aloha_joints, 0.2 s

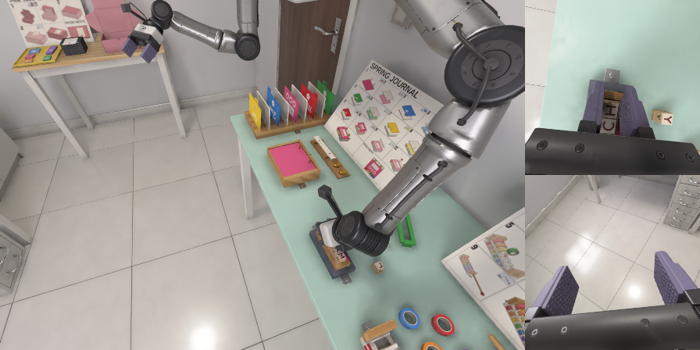R joints -6 1 23 121 48 -74 135, 446 -296 1081, 76 42 -50, 48 -88 -1, 94. L joints -10 68 -48 74 125 -49 41, 171 494 841, -10 -59 -80, -99 16 0, 22. Torso joints 572. Base. Camera 487 732 1431, -32 -61 -73, -88 47 -1
[-0.178, 1.183, -0.835, 1.294, 2.189, -0.862, 0.714, 0.23, -0.105, 0.021, 0.405, 2.109, 0.833, -1.284, 2.349, 1.00, 0.572, 0.000, 0.000, 0.000]

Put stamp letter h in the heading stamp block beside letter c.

[-0.177, 1.182, -0.836, 1.293, 2.188, -0.862, 0.716, 0.31, -0.105, 0.021, 0.405, 2.109, 0.833, -1.285, 2.349, 1.00, 0.572, 0.000, 0.000, 0.000]
